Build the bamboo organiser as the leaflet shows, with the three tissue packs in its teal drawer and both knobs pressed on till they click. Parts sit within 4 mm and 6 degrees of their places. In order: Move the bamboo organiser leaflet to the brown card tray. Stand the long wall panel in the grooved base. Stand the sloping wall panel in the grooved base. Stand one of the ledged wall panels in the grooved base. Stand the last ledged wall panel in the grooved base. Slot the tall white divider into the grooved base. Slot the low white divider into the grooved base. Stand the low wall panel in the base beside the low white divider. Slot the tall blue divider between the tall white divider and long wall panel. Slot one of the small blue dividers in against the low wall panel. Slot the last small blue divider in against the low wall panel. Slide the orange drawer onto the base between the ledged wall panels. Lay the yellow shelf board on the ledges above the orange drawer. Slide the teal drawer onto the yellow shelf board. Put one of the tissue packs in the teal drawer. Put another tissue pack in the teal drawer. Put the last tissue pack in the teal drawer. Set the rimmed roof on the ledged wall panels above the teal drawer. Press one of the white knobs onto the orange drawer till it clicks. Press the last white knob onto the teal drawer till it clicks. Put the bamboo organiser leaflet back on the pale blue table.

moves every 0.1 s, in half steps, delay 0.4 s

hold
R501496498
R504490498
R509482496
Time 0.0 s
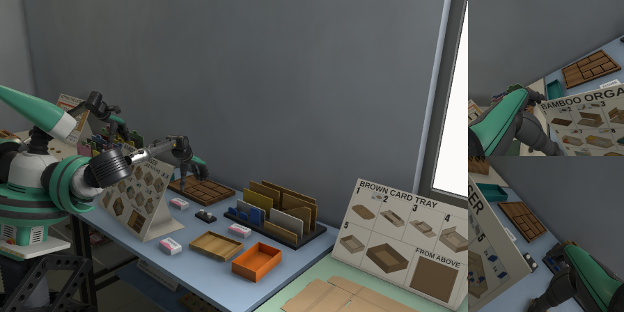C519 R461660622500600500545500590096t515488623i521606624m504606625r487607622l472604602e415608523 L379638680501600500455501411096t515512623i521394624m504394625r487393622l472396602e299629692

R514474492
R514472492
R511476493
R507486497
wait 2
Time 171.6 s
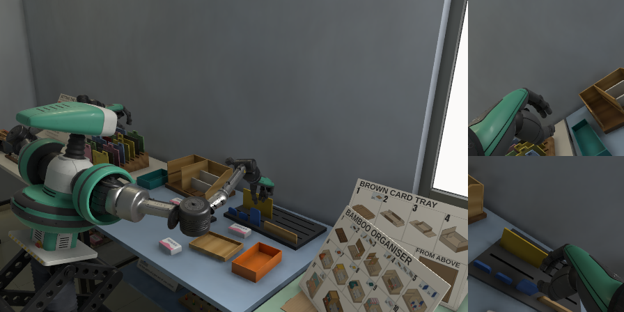C519 R528680628499599512570492571018t515530625i524563626m507564626r490540566l479539560e473649530 L379627711533587538442550435019t515470625i523437626m507436625r490459565l478461560e274638682

R524542470496500498500
R509534486
R502524496
R500512500
hold
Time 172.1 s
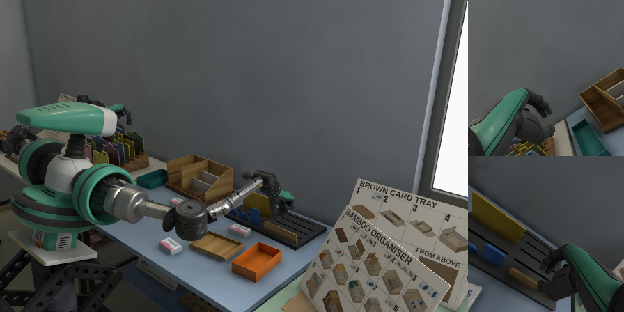C519 R546687607503600507570493571018t515530625i524563626m507564626r490540566l479539560e471649525 L379626711533587538442550435019t515470625i523437626m507436625r490459565l478461560e274638682

hold
hold
hold
R499508501501498499500
R500518503
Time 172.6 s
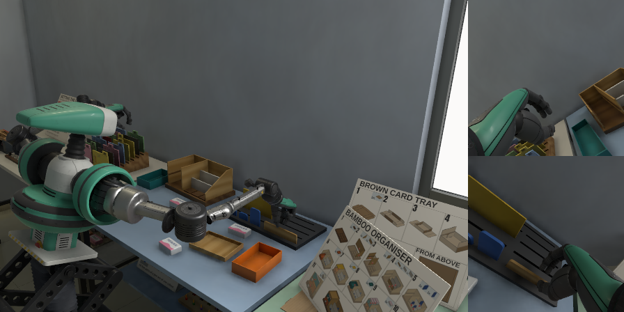C519 R547692605503600506570494571018t515530625i524563626m507564626r490540566l479539560e471650524 L379626711533587538442550435019t515470625i523437626m507436625r490459565l478461560e274638682

R500530503500500497500
R500534503500500497500
R499530501
R500518500
R500508500
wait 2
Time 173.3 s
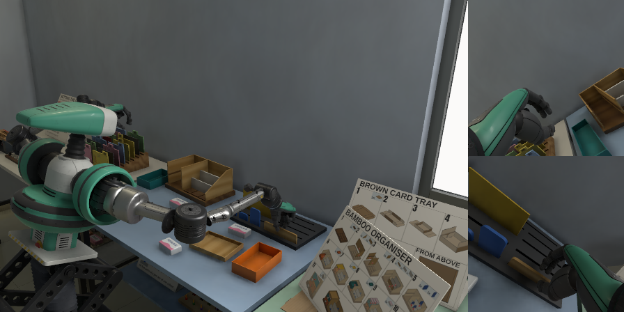C519 R548698606505600506569492572018t515530625i524563626m507564626r490540566l479539560e470652524 L379626711533587538442550435019t515470625i523437626m507436625r490459565l478461560e274638682

hold
Rt500506500i499493500m500494500
hold
Rt500506499i500493499m500494499
Rt500505499i500493499m500494499
Rt500504500i500494500m500494500
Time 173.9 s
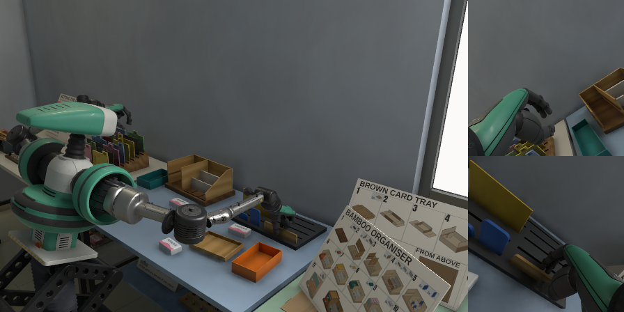C519 R548700606505600506569492572018t515530625i524563626m507564626r490540566l479539560e470652524 L379626711533587538442550435019t515470625i523437626m507436625r490459565l478461560e274638682

Rt500499500i500499500m500495500
Rt500503499i499498499m499499499
Rt501510497i499496498m499498498r500500498l500500498
Rt502515495i498494497m499497497r500500497
Rm500495497l501500497
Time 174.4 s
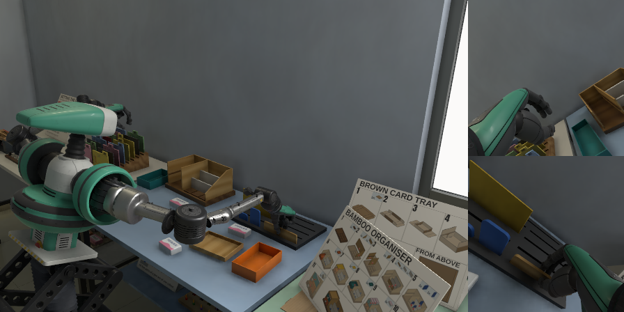C519 R548700606505600506569492572003t515536625i524554626m507555626r490540566l479539560e470652524 L379626711533587538442550435019t515470625i523437626m507436625r490459565l478461560e274638682

Rt501514495i498492497m500494497r500500497
Rr500500497l501501498
R500496500r500500497l500500498
R500490500r500500497l500500498
R500480500
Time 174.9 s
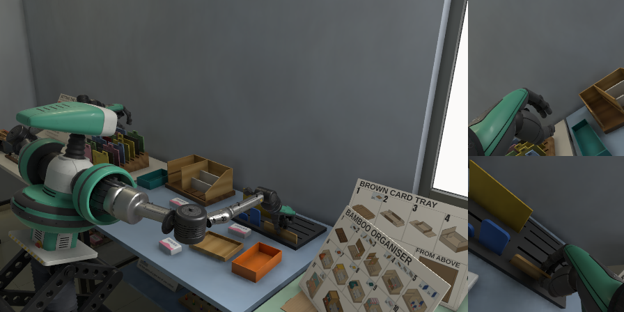C519 R548700606505600506569492572001t515538624i523554625m506554625r490540563l479539557e470652524 L379626711533587538442550435019t515470625i523437626m507436625r490459565l478461560e274638682

R499472501r500501497l500501498
R500456500
R500438500
R497422503r499501499l500501498e503480503
R491416508e503476503
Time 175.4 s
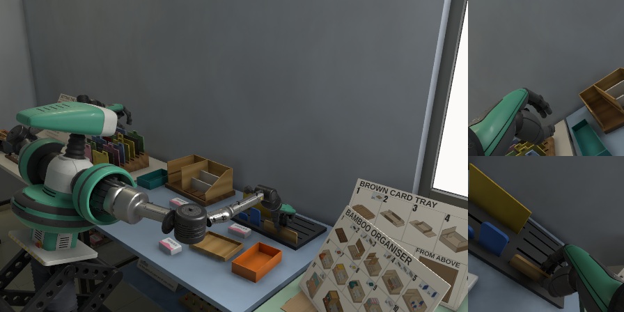C519 R548698606505600506569492572001t515538624i524554626m506554625r491540559l479540554e470652524 L379626711533587538442550435019t515470625i523437626m507436625r490459565l478461560e274638682

R481416518500498500500e504480507
R468426530500496500500r500502499e505490512
R450440546500494500500
R437458558499492501500
R424474571499492501500
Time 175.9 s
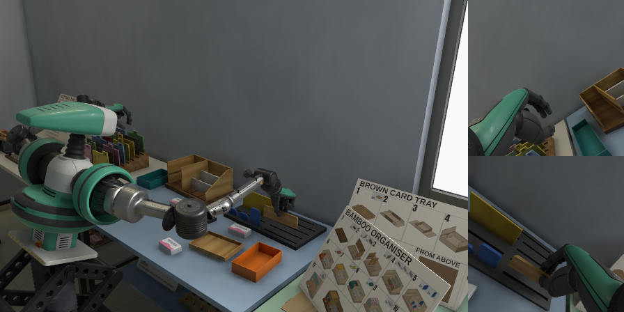C519 R546681607505600506569492572001t515538624i523554626m506554625r490542556l478541551e471648525 L379627711533587538442550435019t515470625i523437626m507436625r490459565l478461560e274638682

R416482578500490500500
R413488580500490500500
R412488582500490500500
R412490582500490500500e511498541
R412490582501490501500
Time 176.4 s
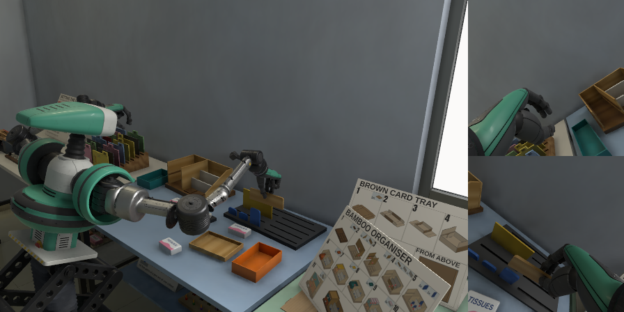C519 R532669620505600506565492576001t515538624i523554626m506554625r490543556l478541551e472647528 L379626711533587538442550435019t515470625i523437626m507436625r490459565l478461560e274638682

R413488580501490501500
R413488580500490500500
R412488582500490500500
R412488582500490500500e504494570
R412488582500490500500
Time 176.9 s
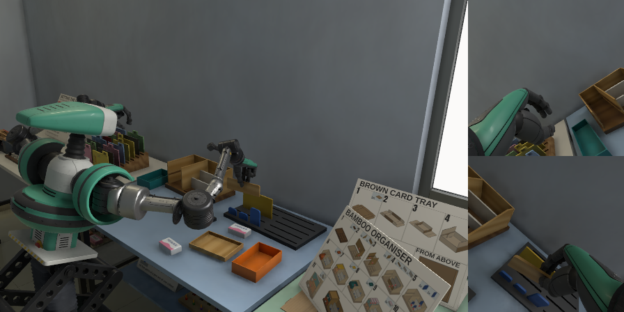C519 R510666641504600507558492581001t515538624i523554626m506554625r490543556l478541551e475647537 L379626711533587538442550435019t515470625i523437626m507436625r490459565l478461560e274638682

R412488579500490500500
R412488579500490500500
R413488580500490500500
R413488580500490500500e483486584
R415490579500490500500e479484580
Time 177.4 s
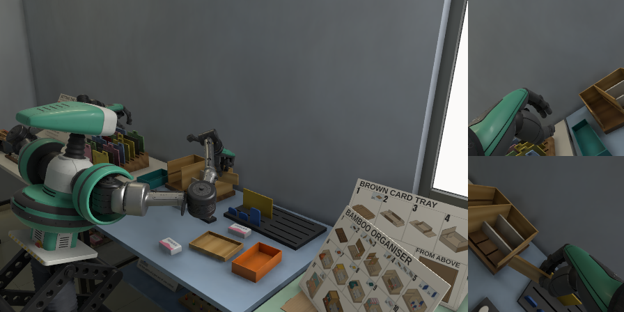C519 R488664661504600507550492586001t515538624i523554626m506554625r490543556l478541551e476646555 L379626711533587538442550435019t515470625i523437626m507436625r490459565l478461560e274638682

R424494571500492500500e476488571
R434500561503492500500e477494560
R449504545503494500500
R462508533
R478510518500498500500
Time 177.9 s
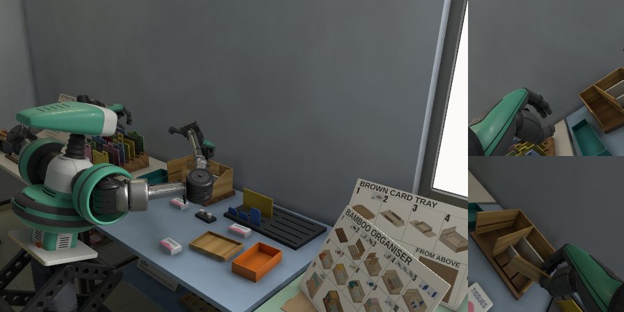C519 R466661681503600506543493590001t515538624i523554626m506554625r490543556l478541551e473644576 L379627711533587538442550435019t515470625i523437626m507436625r490459565l478461560e274638682

R490510510
hold
hold
hold
hold
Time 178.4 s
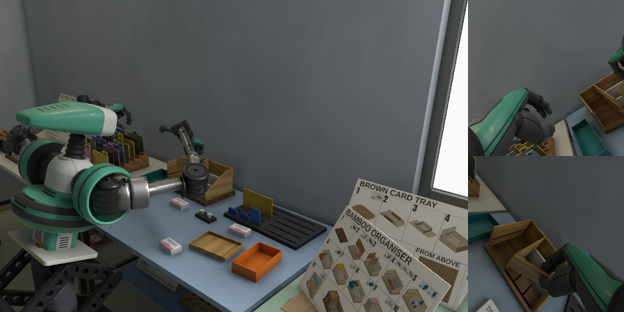C519 R456663691503600507539493592001t515538624i523554626m506554625r490543556l478541551e468644587 L379627711533587538442550435019t515470625i523437626m507436625r490459565l478461560e274638682

hold
R503502500500502500500
R503506500501504501500
R504518502501506501500
R504528502501506501500
R503540500
R501548499
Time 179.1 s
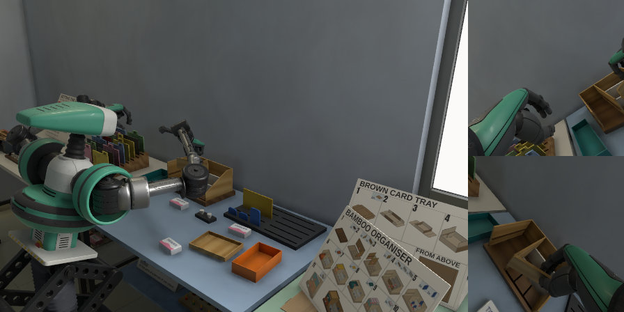C519 R456664691503600507540493591001t515538624i523554626m506554625r490543556l478541551e468644587 L379626711533587538442550435019t515470625i523437626m507436625r490459565l478461560e274638682

R501552499
R499552499
R499550499501502499500
R500552500501506499500e500516494
R501548499500514500500
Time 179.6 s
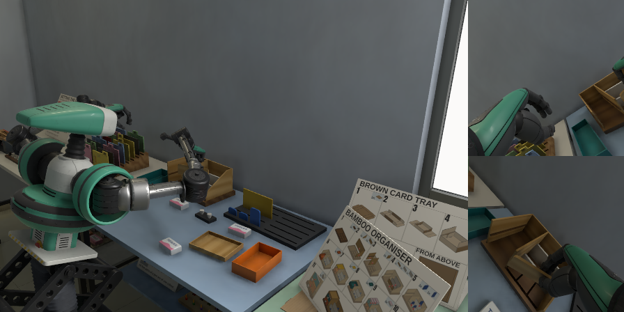C519 R457673691502600507543492590001t515538624i523554626m506554625r490543556l478541551e468648586 L379627711533587538442550435019t515470625i523437626m507436625r490459565l478461560e274638682

R501540499500518500500
R499530499499522499500
R499520501499524499500
R499514501499526499500
R499510501499526499500
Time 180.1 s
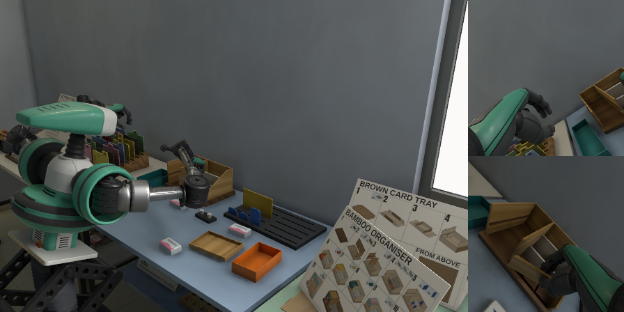C519 R457685691503600508547492588001t515538624i523554626m506554625r490543556l478541551e468653585 L379626711533587538442550435019t515470625i523437626m507436625r490459565l478461560e274638682

R497508500499524496500
R499508499499520496500
R500512500499514499500
R500514500
R499512501500504500500
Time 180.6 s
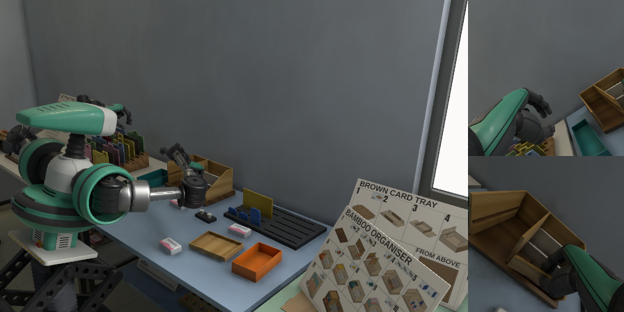C519 R457690691505600506566492575001t515538624i523553626m506554625r490543556l478541551e466655588 L379626711533587538442550435019t515470625i523437626m507436625r490459565l478461560e274638682

R500506500
R499502499
hold
R500500500
hold
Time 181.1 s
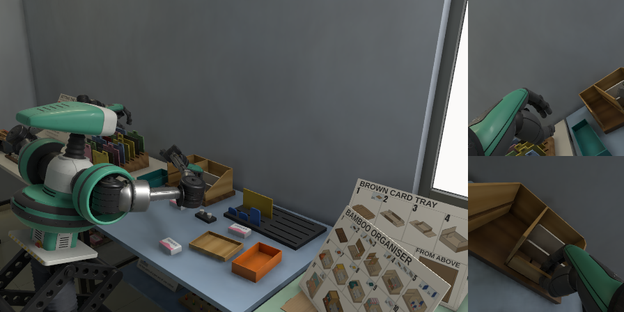C519 R457693691507600505573492568001t515538624i523553626m507554625r490543556l478541551e464657591 L379627711533587538442550435019t515470625i523437626m507436625r490459565l478461560e274638682

hold
hold
hold
hold
hold
R500500500499498501500
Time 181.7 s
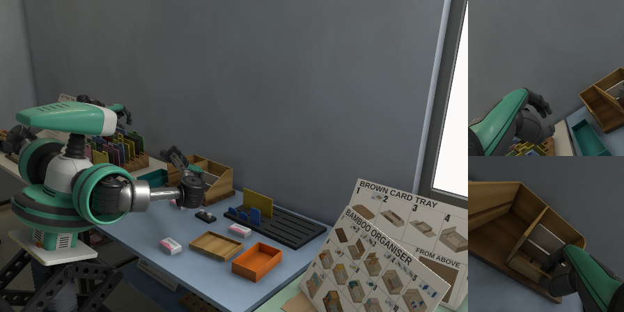C519 R457694691507600505573492568001t515538624i523553626m507554625r490543556l478541551e464657591 L379626711533587538442550435019t515470625i523437626m507436625r490459565l478461560e273638682

R500502500
R499502501
R499504501
R500504500
R500506500
R500506500
R500508500501500501500
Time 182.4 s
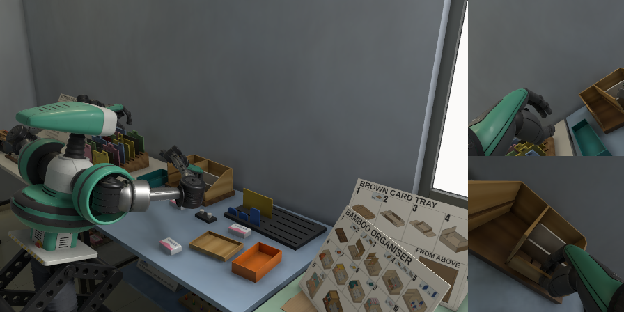C519 R457694692506600504572493569001t515538624i523553626m507554625r490543556l478541551e464657591 L379626711533587538442550435019t515470625i523437626m507436625r490459565l478461560e273638682

R500510497
R502510496503500503500
R501508499
R501506499
R500504500
